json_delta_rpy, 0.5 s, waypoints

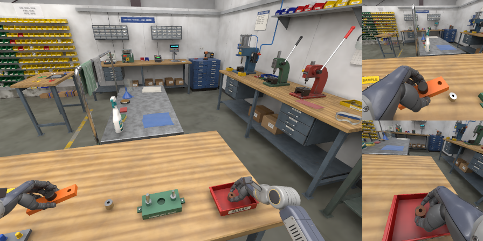R 528 -336 34, 21 47 -86, 91 -41 0, 19, tips 15 23 124, 15 70 126, 6 45 62, -10 43 56, -22 42 51. L 560 335 163, 25 -56 -79, -96 -23 -14, 34, tips 14 -21 124, 20 -71 126, 4 -70 125, -12 -69 122, -28 -69 109. Base. Camera 124 -18 654, 86 -18 -48, -21 -98 0

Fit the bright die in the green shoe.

{"right": {"position": {"x": 2.4, "y": 19.7, "z": 67.2}, "rotation": {"roll": 0.4, "pitch": -0.1, "yaw": 1.0}, "grip": 0.31, "thumb": {"thumb_x": 0.0, "thumb_y": -7.1, "thumb_z": 0.0}, "index": {"index_x": 0.0, "index_y": 7.4, "index_z": 0.0}, "middle": {"middle_x": 0.0, "middle_y": -1.4, "middle_z": 9.9}, "ring": {"ring_x": 0.1, "ring_y": -2.6, "ring_z": 7.0}, "little": {"little_x": 0.4, "little_y": -2.2, "little_z": 6.3}}, "left": {"position": {"x": -0.8, "y": 0.1, "z": 2.6}, "grip": 0.20, "thumb": {"thumb_x": 2.4, "thumb_y": -38.2, "thumb_z": -15.0}, "index": {"index_x": -0.1, "index_y": 20.9, "index_z": -6.7}, "middle": {"middle_x": 0.6, "middle_y": 11.0, "middle_z": -4.0}, "ring": {"ring_x": 0.0, "ring_y": 4.8, "ring_z": -1.2}, "little": {"little_x": 0.6, "little_y": 2.1, "little_z": -0.2}}, "base": {"forward": -0.2, "left": -0.1, "turn_left": 0.0}}
